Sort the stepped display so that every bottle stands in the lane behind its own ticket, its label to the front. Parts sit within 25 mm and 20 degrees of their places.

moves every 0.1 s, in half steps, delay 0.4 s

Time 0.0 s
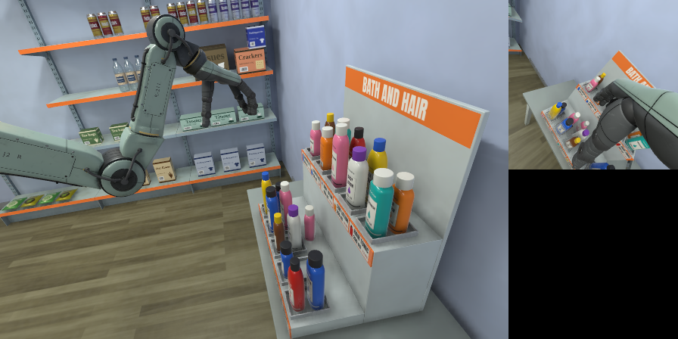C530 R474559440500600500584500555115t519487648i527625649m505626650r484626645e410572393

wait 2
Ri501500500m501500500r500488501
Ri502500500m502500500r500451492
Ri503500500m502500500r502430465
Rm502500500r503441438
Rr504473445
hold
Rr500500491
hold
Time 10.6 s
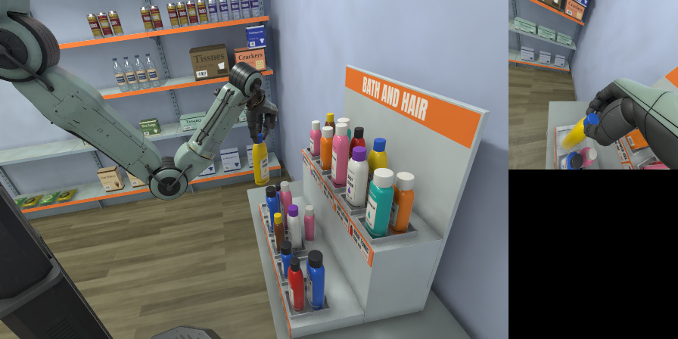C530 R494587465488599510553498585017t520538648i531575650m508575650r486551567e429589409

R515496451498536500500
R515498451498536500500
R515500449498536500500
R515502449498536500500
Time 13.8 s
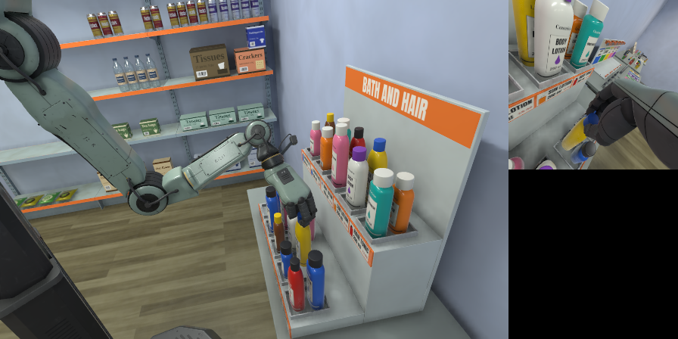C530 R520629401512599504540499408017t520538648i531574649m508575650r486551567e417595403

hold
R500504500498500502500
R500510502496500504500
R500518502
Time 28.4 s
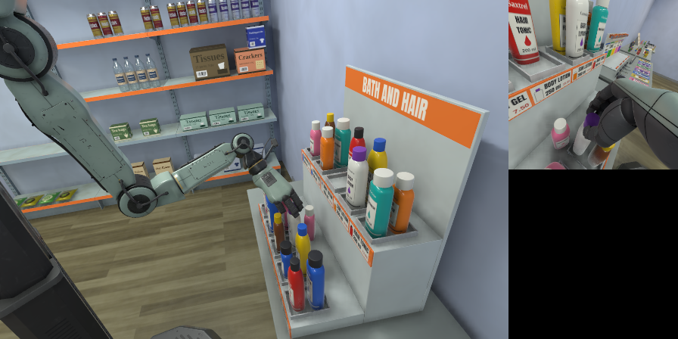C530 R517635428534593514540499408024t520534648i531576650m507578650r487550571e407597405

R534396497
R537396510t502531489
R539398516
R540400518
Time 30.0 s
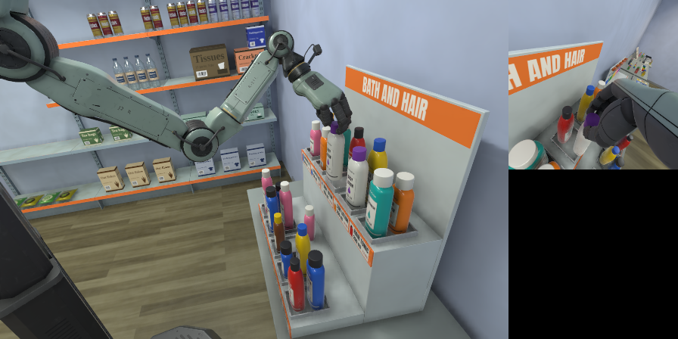C530 R554572434532594513540499408024t520534648i530576650m507578650r487552567e455567424

R498498500500500498500
hold
R498500500
R498504500498502498500
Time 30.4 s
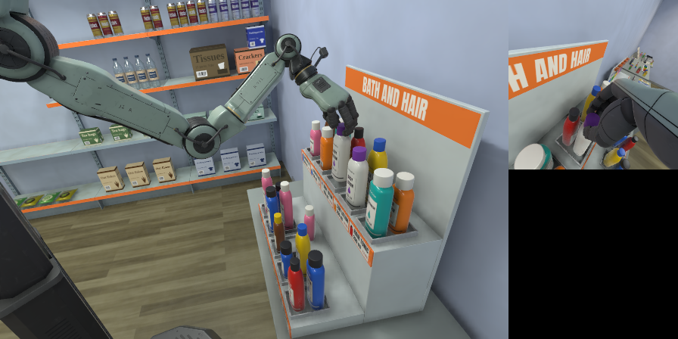C530 R556574434532594513540499408024t520534648i530576650m507578650r487552567e455567424

R498512500498502496500
R498520500t501530489i498485495m500484493
R498524500
R496522498
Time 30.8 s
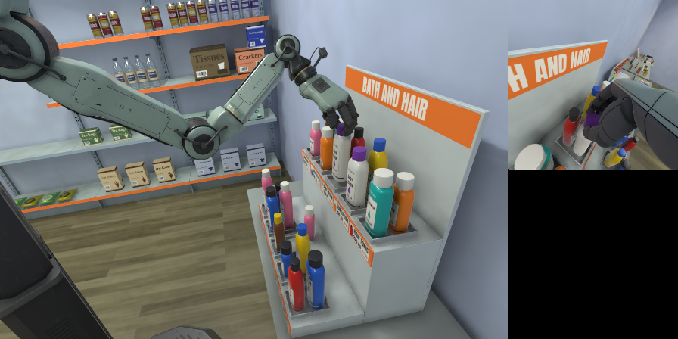C530 R556575434533594513540498408024t520534648i530576650m507578650r487552567e454568424

R492516497
R494508499
hold
hold
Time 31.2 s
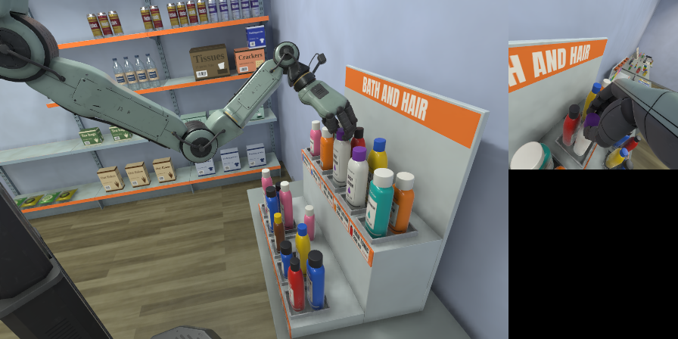C530 R556580434535593512539497408024t519534648i531576650m508578650r487552567e452571423

R500504500
Rt502523493i498489496m500487495
Rt500508498i499496499m500495499
Rt500499500i500501500m499500500
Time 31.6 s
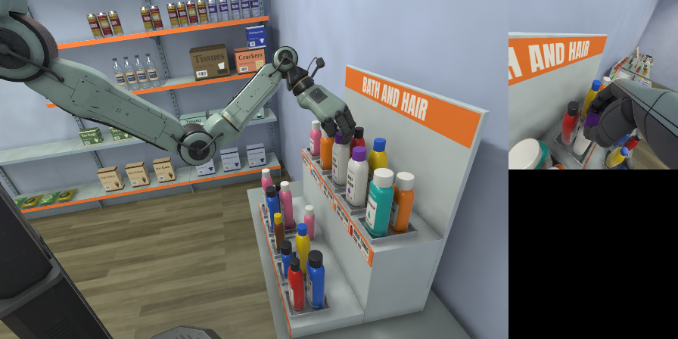C530 R555581434535593512539497408024t519534648i531576650m508578650r487552567e451571423

R500502502m500501500
R500500502i500501500
R500492502t500500499i500501500m500501500
R500478498t500498500i500503500m500503500
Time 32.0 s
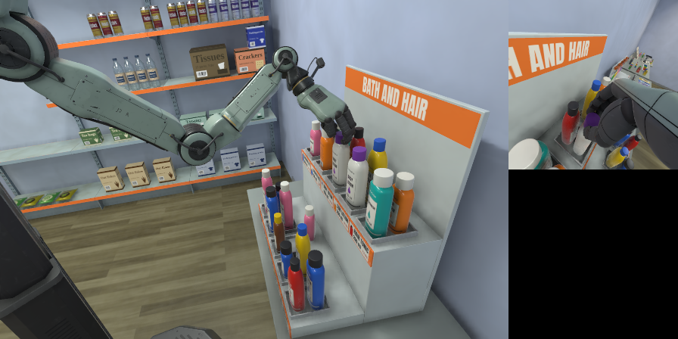C530 R555581434535593512539497408025t519533648i531576650m508579650r487552567e451571423

R501460486498498502500t500494500i500508500m500507500r500498504
R501452468498494504500t500491500i500511499m500509499r500497507
R506458438499490508500t500490501i500511500m500510500r500497509
R512468415499488510500t500491500i500510500m500509499r500499507
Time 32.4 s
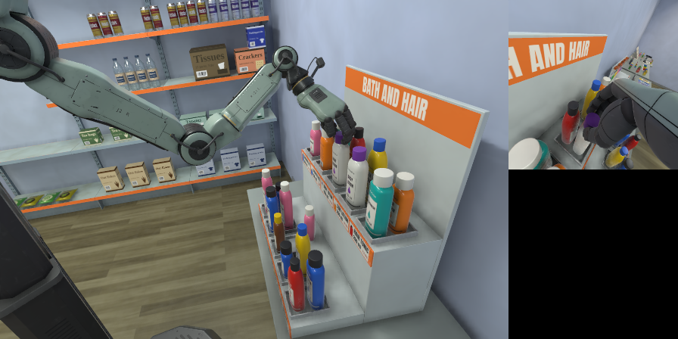C530 R555580434534593512539497408029t519531648i531578650m508581651r487552567e452571423

R516482401497488512500m501505500r500500505
R516494399495488512500r500500503
R516500399495486512500
R516502401495486510500r500500501
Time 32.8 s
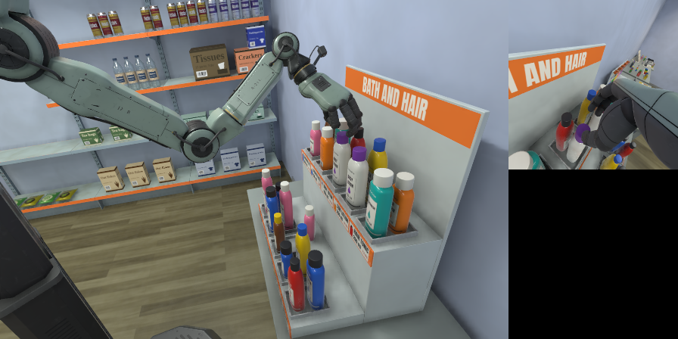C530 R556570424530595512544498410050t519522649i531591650m508592650r487549575e457568418

R516506401493488509500
R516510403493488509500
R512512417495490508500
R508516437495492506500
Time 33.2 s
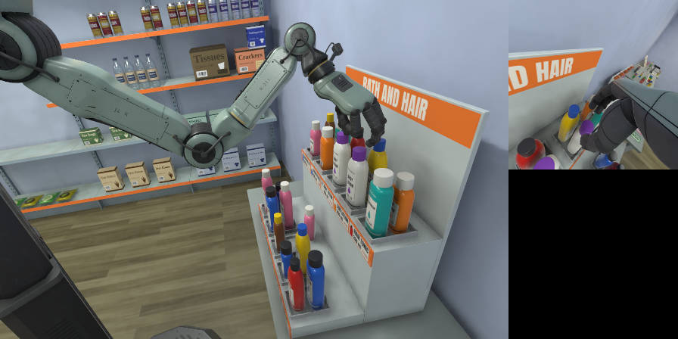C530 R560569402520597512554499416058t519518648i531595650m509595650r487549579e461566405

R506516464
R501516488498498502500
R500510498
R500504500
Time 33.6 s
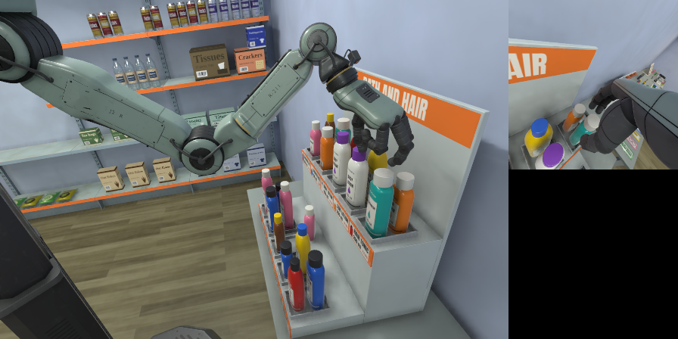C530 R563572382512599509561500420058t519518648i531595650m509595650r487549579e463565396

hold
hold
R498512500t501502500i500498500m500498500
R498524500t501505500i500495500m500495500
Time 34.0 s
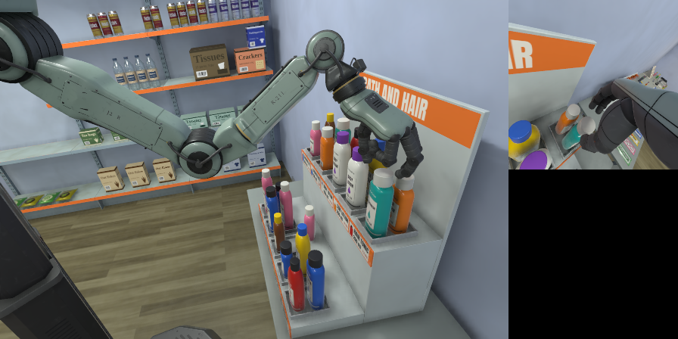C530 R563575379511599508562500422058t519518648i531595650m509595650r487549579e463565395

R500530500t500509500i500492500m500491500
R500528500t500511500i500490500m500490500
R500520500t500510500i500489500m500489500
R500510500t500509500i500489500m500493500
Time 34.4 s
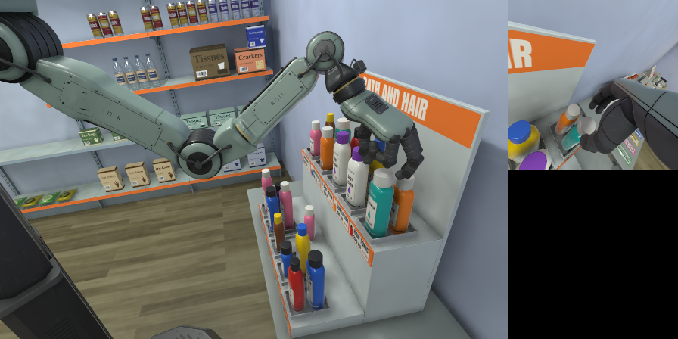C530 R563577379511599508562500422057t519518648i531594650m509594650r487549579e462567395

Rt500496500i500495500m500498500
Rt501504499i499498499m499496498
R500504502t502520495i498492497m499490496r500500497
Rt503534490i498487496m499485495
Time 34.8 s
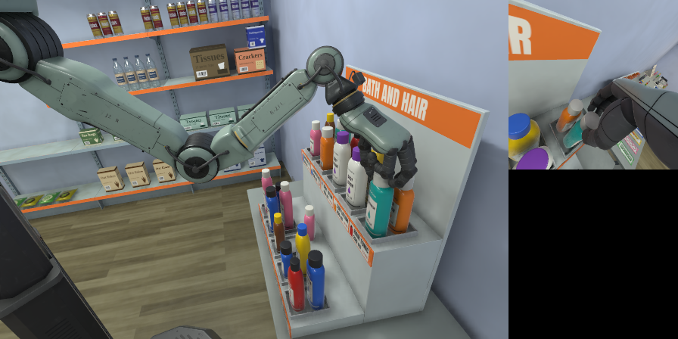C530 R563582379511599508562500422034t520529648i531582650m509582650r487549579e460568395

Rt503533490i498485496m499485495r500500496
Rt503534488i498483495m499483494r500500497
R498500500m500482493r500500497
R498492500r500500497
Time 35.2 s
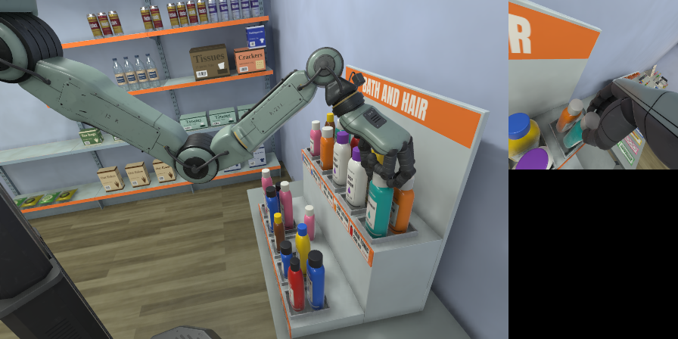C530 R563582379511599508562500422031t520530648i531580650m508581649r487549578e460568395

R500480500r500501497
R498468502
R489466507t503532489m499483493r500501497
R472470519
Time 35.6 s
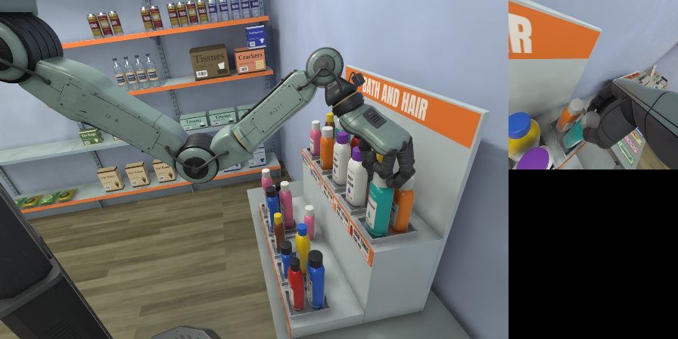C530 R563582379511599508562500422030t520531648i531580650m508581650r487549574e460568395

R453476531t503530489i497484495r500501497
R435488548500500502500t502530490i497485496m499484494
R428500561
R431520571
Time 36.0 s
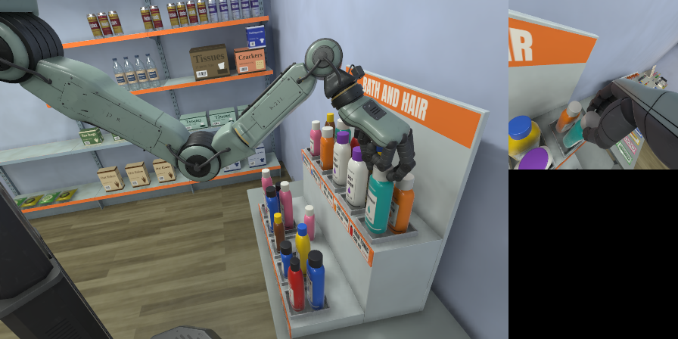C530 R562576380511599508562500421030t520531648i531580650m508581650r487550570e461568396

R440542574
R450558575
R458568574502500500500t503529490m500485494r500501499
R463574573
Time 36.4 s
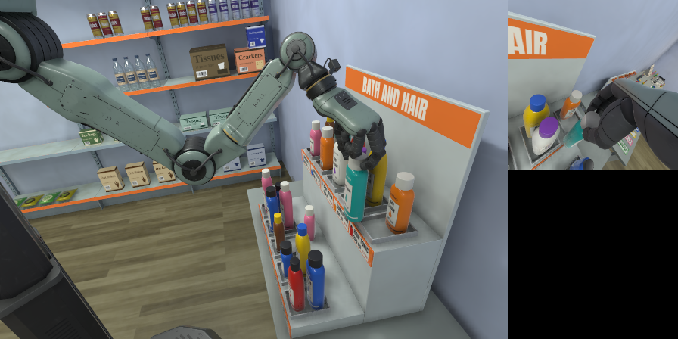C530 R548575391511599508562499421030t519531648i530581650m508581650r487551568e452575402

R463576569
R460578560
R455582552
R448586539498500500500
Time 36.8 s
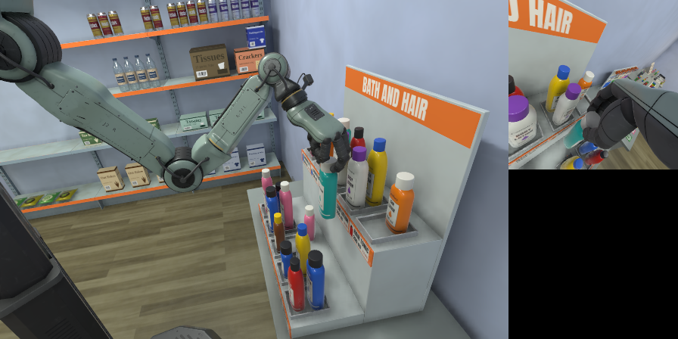C530 R537589407511599508562500421030t519531648i530581650m508581650r487551567e439584408

R445586529
R451588529
R461588530
R473578527
